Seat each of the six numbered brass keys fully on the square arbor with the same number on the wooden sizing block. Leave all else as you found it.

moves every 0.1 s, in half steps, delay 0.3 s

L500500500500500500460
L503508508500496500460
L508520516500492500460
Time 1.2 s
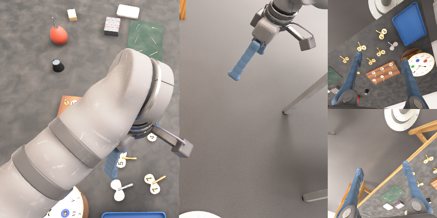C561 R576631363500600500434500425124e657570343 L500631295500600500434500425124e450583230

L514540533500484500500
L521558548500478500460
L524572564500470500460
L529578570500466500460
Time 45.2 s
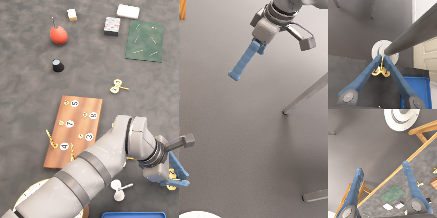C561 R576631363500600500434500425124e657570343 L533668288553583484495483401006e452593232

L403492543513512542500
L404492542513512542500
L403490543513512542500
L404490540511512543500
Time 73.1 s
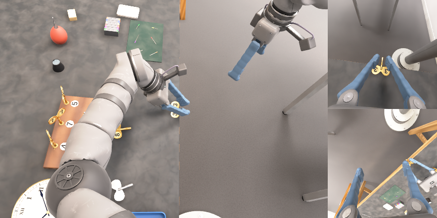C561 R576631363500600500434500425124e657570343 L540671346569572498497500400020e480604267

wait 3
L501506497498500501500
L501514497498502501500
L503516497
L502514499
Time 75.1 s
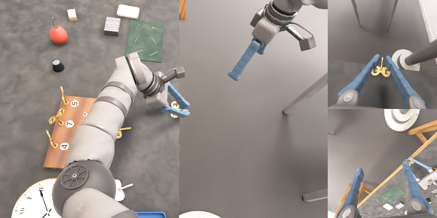C561 R576631363500600500434500425124e657570343 L540674345571571497496500400007e481605268

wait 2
L497484499493494511500
L495470498488488521500
L483462495483482529500
L468466492480480533500
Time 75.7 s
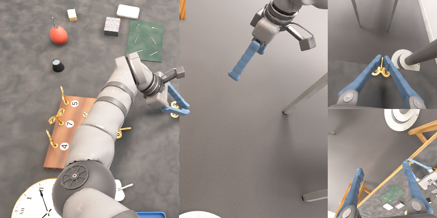C561 R576631363500600500434500425124e657570343 L540674345571571497496500400005e481605268

L450476484478478533500
L435484478478478535500
L428490475480478534500
L426490475480480534500
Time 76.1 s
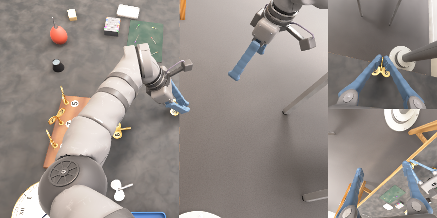C561 R576631363500600500434500425124e657570343 L538669345559581496507491401005e478598268

L425492473478480535500
L425492473478478535500
L425492473478478535500
L423492474478478535500
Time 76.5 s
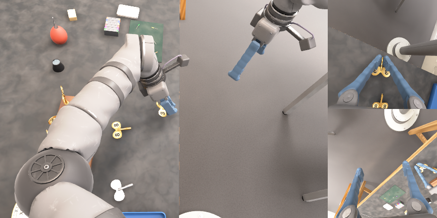C561 R576631363500600500434500425124e657570343 L524666340539592492526481405005e473587268

L424490476478480535500
L426490475478480535500
L425490473478478535500
L425490473479478537500
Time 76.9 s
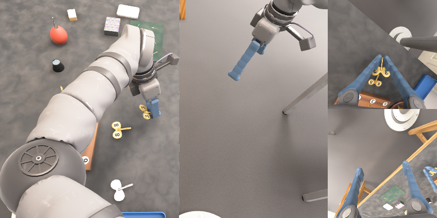C561 R576631363500600500434500425124e657570343 L512665335523596485541476412005e473581268

L425490473479478537500
L427490473478480535500
L425488473478480535500
L427490473478478535500
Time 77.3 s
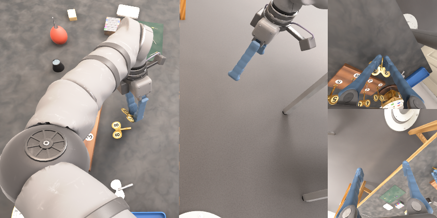C561 R576631363500600500434500425124e657570343 L496663330502596472560476424005e476574272

L425488473479478537500
L427488473478478535500
L426488471478480535500
L427490473480480534500
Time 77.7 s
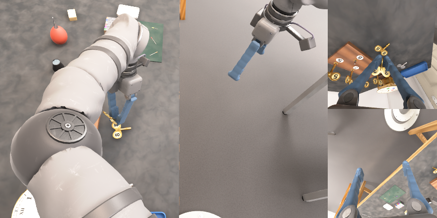C561 R576631363500600500434500425124e657570343 L484661325489591460573481434005e479571274

L427492473480480534500e535534522
L432498475480480534500e537550521
L453516480485486524500e533558516
L475530490491494516500e527556512
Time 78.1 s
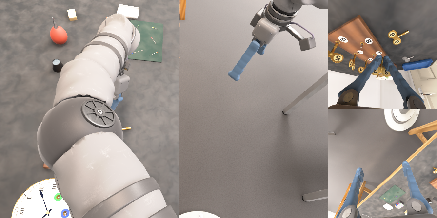C561 R576631363500600500434500425124e657570343 L469659320475580445586492449005e486573280

L490528495
L496516499499500503500
hold
hold
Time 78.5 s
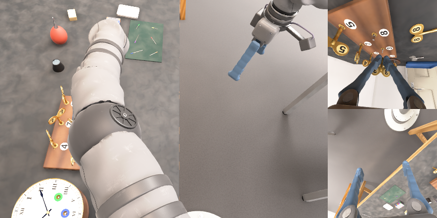C561 R576631363500600500434500425124e657570343 L461662317470571436590500457005e492583282

hold
hold
hold
hold
L501506497
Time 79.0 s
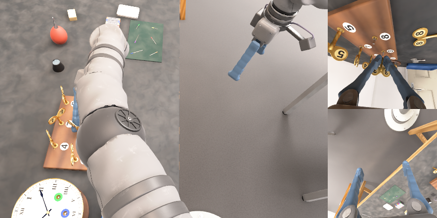C561 R576631363500600500434500425124e657570343 L461663317469571436590500457005e492584282

L501512497
L501514497501500497500
L500510500502502499500
L500506500502512499500
L500508500500524500500
L500508500499532498500
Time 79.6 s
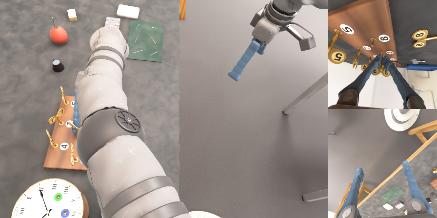C561 R576631363500600500434500425124e657570343 L461665316470571437590500457005e491585282

L500508500499536498500
L499508498499536498500
L499506498499534498500
L501504497501534497500
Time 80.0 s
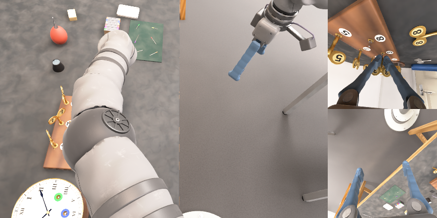C561 R577631363500600500434500425124e657570343 L461665316459571443581500442005e487580280

L501504497499532498500
L501504497499522498500
hold
hold
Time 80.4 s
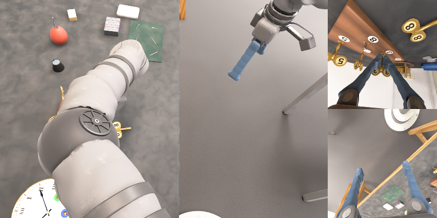C561 R576631363500600500434500425124e657570343 L461665316447571454566501425005e482576276

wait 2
L501506497500496500500
L501510497500492500500
L501514497498490501500
L501516497497490499500
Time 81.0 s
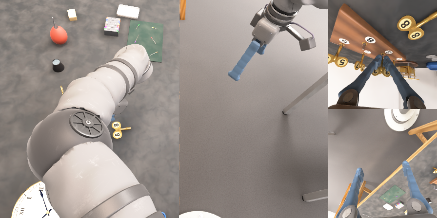C561 R576631363500600500434500425124e657570343 L461665316446571456563500423005e481575276

L501520497499496498500
L503520497499502498500
L503514497500506500500
L503508497
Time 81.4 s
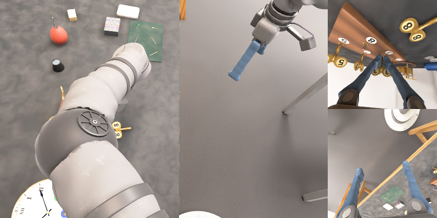C561 R576631363500600500434500425124e657570343 L461666316448571452568500427005e483577277

hold
hold
L501506497499500498510
L500502500499500498509
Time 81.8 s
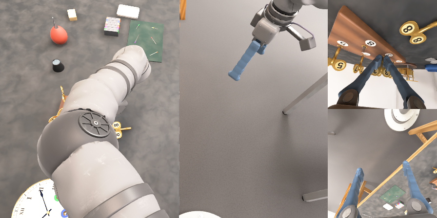C561 R576631363500600500434500425124e657570343 L461667316447571453566500425005e482578277

hold
hold
hold
hold
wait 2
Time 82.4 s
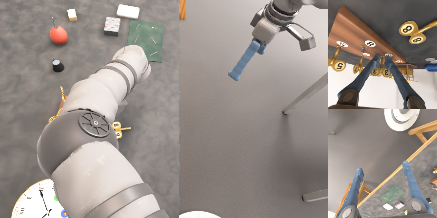C561 R576631363500600500434500425124e657570343 L461668316447571453566499425015e482578277

L514494510
L527486522
L540472535502504495500
L540462537507508489485
L541462532512514479500
L536470525514518474500
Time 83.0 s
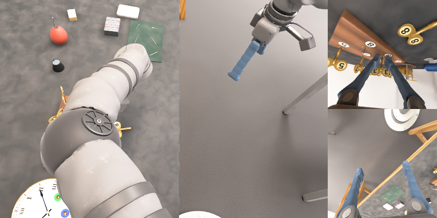C561 R576631363500600500434500425124e657570343 L464666319448571453566499425015e485577279

L530484513515520469500
L525498506516520467500
L523506500516520467500
L523508498516522467500e436510440
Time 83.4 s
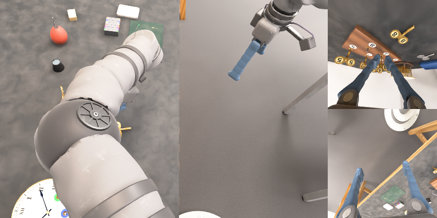C561 R576631363500600500434500425124e657570343 L470661324452579462560497420013e482571277

L523508498518522466500
L521508499518522466500
L523510498516520467500
L523508498516520467500
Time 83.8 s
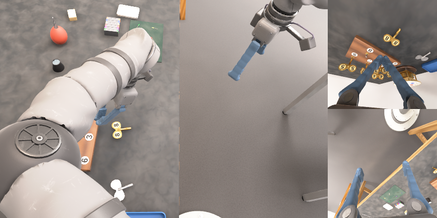C561 R576631363500600500434500425124e657570343 L475661325467592478546495411000e469571265

L523508498516522467500
L523510498516520467500
L523518498514516474500
L520526497510512482500
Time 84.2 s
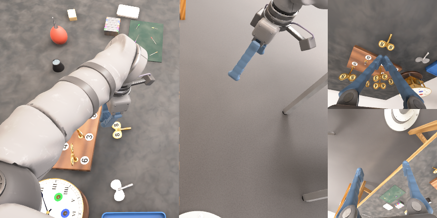C561 R576631363500600500434500425124e657570343 L479662324484598491533496406000e461574254

L514522497
L506512498502502495500
hold
hold
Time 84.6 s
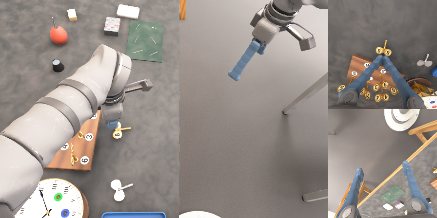C561 R576631363500600500434500425124e657570343 L483666324499600500523500403000e457579248

hold
hold
hold
L510510503500502500500
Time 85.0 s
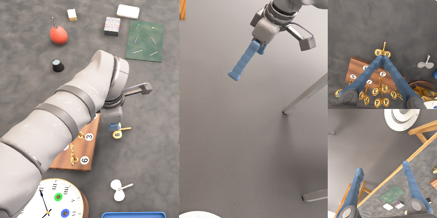C561 R576631363500600500434500425124e657570343 L484667324500600500522500403000e457579248

L517520505500504500500
L524528507
L521530505500504500500
L514530504
L511528500
L517516500500502500500
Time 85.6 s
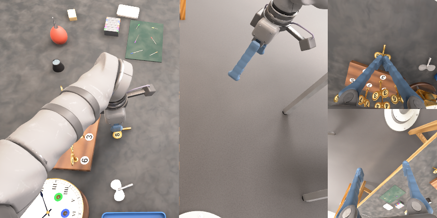C561 R576631363500600500434500425124e657570343 L487670325500600500521500402000e458582250

L534508499500504500500
L556508497500508500500
L573506496500510500500
L583506494498512501500
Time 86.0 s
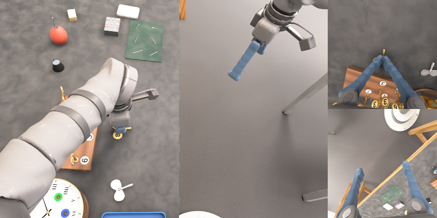C561 R576631363500600500434500425124e657570343 L489674325500600500519500402000e459583251

L587506495498512501500
L587506495500514500500
L587508495499512498500
L587508495499512498500
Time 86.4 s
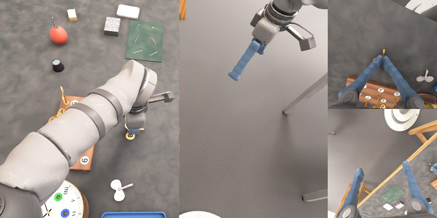C561 R576631363500600500434500425124e657570343 L502674325499600500513500401000e463584257

L587508495497512499500
L587506493498514501500
L582506492500512500500
L570508495500510500500
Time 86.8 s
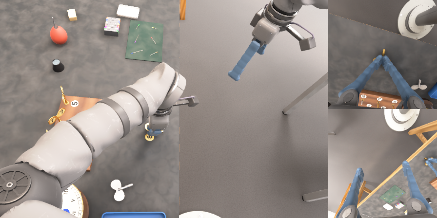C561 R576631363500600500434500425124e657570343 L515674325500600500506500400000e467584261

L554506496499508498500
L533500497
L516494497499502496514
L509492497499500485500
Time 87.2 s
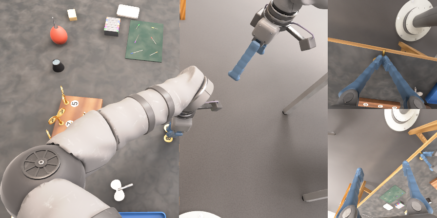C561 R576631363500600500434500425124e657570343 L529674324499600500499500400000e473585268

L510492499499500473500
L510494499499500462500
L511494500498500458500
L511496500499500456500
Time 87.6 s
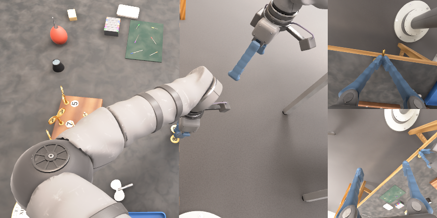C561 R576631363500600500434500425124e657570343 L534673324505600500497500400003e472586267

L513496500500500458500
L511498500500500458500
L511498500498500458500
L511500500498500458500
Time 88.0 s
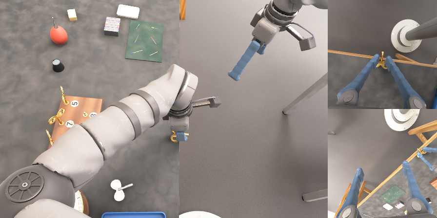C561 R576631363500600500434500425124e657570343 L536672324527596499497500400020e468591260

L509500501498500458500
L510498499500500458500
L508498499499498460500
L506500500499498473500
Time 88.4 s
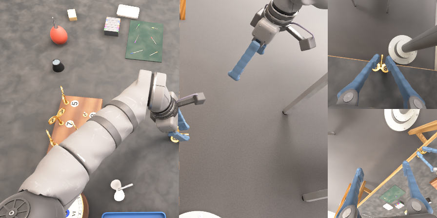C561 R576631363500600500434500425124e657570343 L538671324553585498497500400020e465601252

L503500501
hold
hold
hold
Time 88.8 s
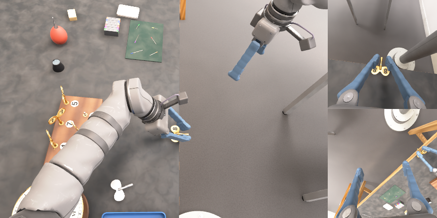C561 R576631363500600500434500425124e657570343 L540671324570571498497500400020e465606249

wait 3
L502506499502500499500
L503512501502502499500
L503516501
L501514502
hold
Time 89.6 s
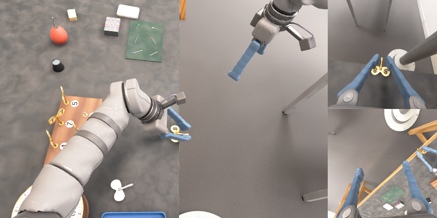C561 R576631363500600500434500425124e657570343 L540671324570571498497500400020e465607249

hold
hold
L502500499500500500480
hold
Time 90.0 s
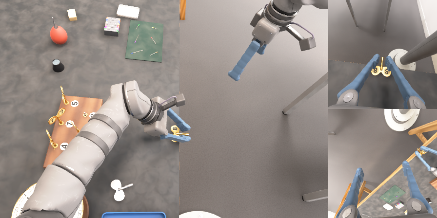C561 R576631363500600500434500425124e657570343 L540674324571571498496500400020e466608249

hold
L500500500
hold
hold
hold
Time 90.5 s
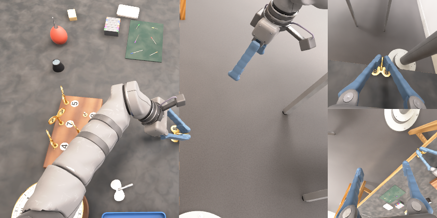C561 R576631363500600500434500425124e657570343 L540674324571571498496500400006e466608249

hold
L498484501504504511500
L492468501510508522500
L478460503514512533500
L461466505513512538500
L443476507514514540500
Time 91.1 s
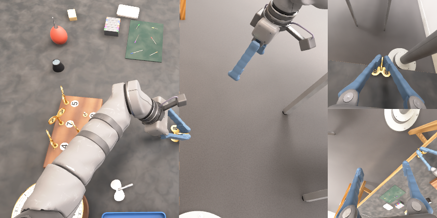C561 R576631363500600500434500425124e657570343 L540672324566575498494503400006e465605250

L431484507514514540500
L420490509514514540500
L419492509514512540500
L419492511515512542500
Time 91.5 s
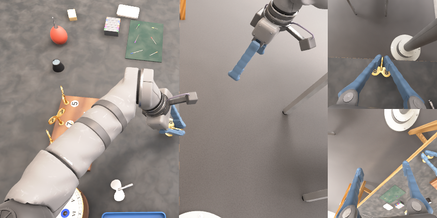C561 R576631363500600500434500425124e657570343 L531667325547588501485509402006e462594251

L419492511515514542500
L419490511515514542500
L419490511514514540500
L419490511514512540500
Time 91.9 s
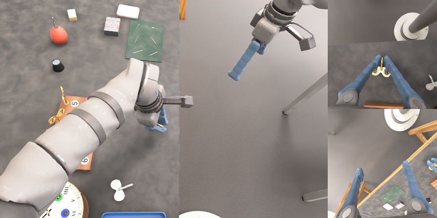C561 R576631363500600500434500425124e657570343 L518665326527596506475513404006e460587251

L419490511514512540500
L419490511515512542500
L421490511515514542500
L419488511515514542500e493482492
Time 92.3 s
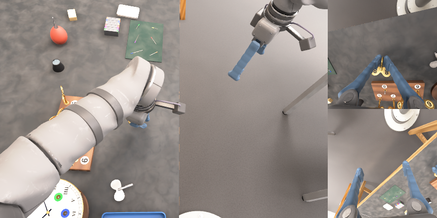C561 R576631363500600500434500425124e657570343 L503664328503599514464514408006e459580250

L419488511514512540500e492484490
L419488511516512539500
L421488511516512541500
L421488511515514542500
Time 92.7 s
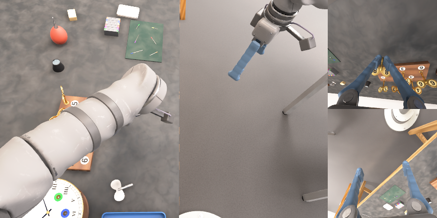C561 R576631363500600500434500425124e657570343 L486662331477594525452511413006e457574248

L423488510514514540500
L426492513513512538500e499484498
L434496510514510535500e514446523
L450510509512508528500e528430545
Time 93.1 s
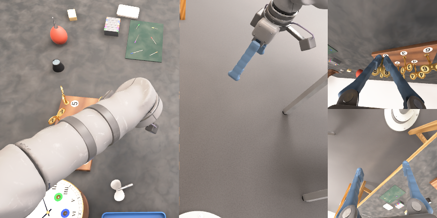C561 R576631363500600500434500425124e657570343 L472660333457583536442505419006e456572246

L468524505506506517500e535440551
L483528500e528470537
Le515488520
hold
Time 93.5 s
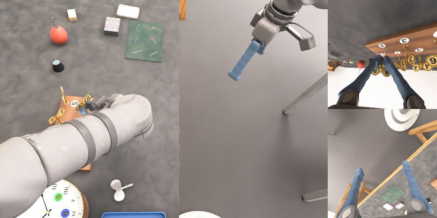C561 R576631363500600500434500425124e657570343 L462660334446572544437501422006e458565250

hold
hold
hold
hold
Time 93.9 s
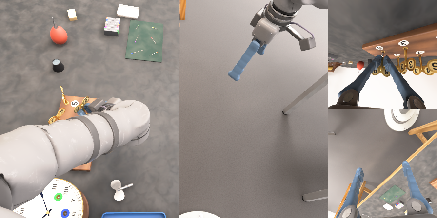C561 R576631363500600500434500425124e657570343 L461663334445571544437500422006e461561254

L500506500
L500510500502500499500e507498508
L500512500e508496512
L502510499502498499500e511496513
L502506499500488500500e515502520
L502506499500478500500
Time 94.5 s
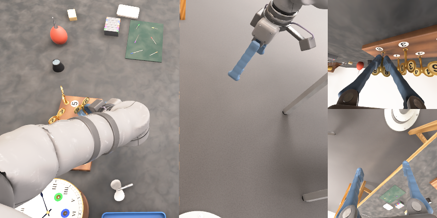C561 R576631363500600500434500425124e657570343 L461664334445571545437500422006e461561255

L502506499499470498500
L502506499499468498500
L502506499499466498500
L500506500500466500500
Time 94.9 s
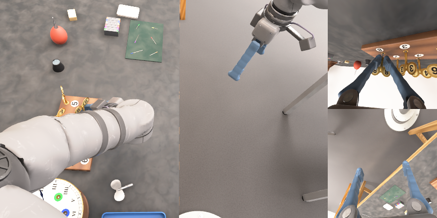C561 R576631363500600500434500425124e657570343 L461665334441570540444500417006e464561259

L500506500500466500500
L501504502499470498500
L501502502499480498500
hold
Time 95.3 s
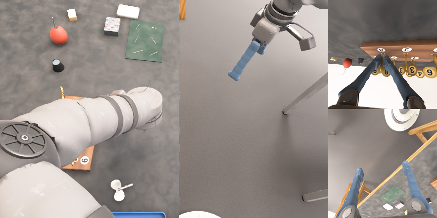C561 R576631363500600500434500425124e657570343 L461665334434570526463500407006e470562265

hold
hold
L501504502
L503508501502506499500
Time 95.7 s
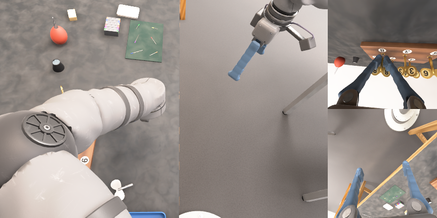C561 R576631363500600500434500425124e657570343 L461665334432571518474500403006e473564269

L503512501500510500500
L502516499500512500500
L502516499
L502516499500500500500
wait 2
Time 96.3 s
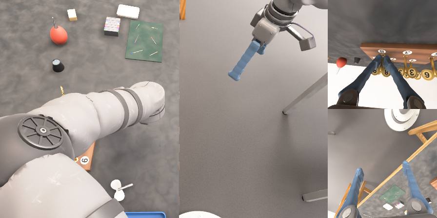C561 R576631363500600500434500425124e657570343 L461667334433570522469501405006e472564268

hold
L503506501499500498510
L501504502499500498509
hold
hold
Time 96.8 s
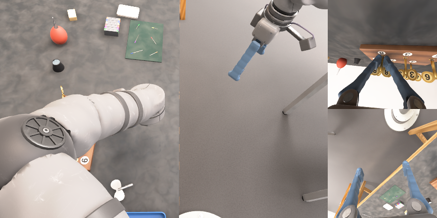C561 R576631363500600500434500425124e657570343 L461667334432570522470501404006e472565268

hold
L500500500
hold
hold
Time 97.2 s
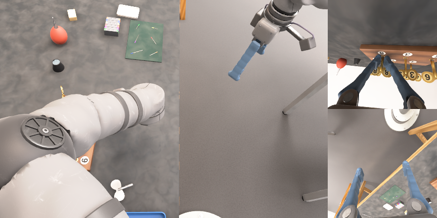C561 R576631363500600500434500425124e657570343 L461668334432570521471501404015e472565268

hold
L515494495
L532486489501500502500
L548470485
L556456485500498500540
L564440488497492492540
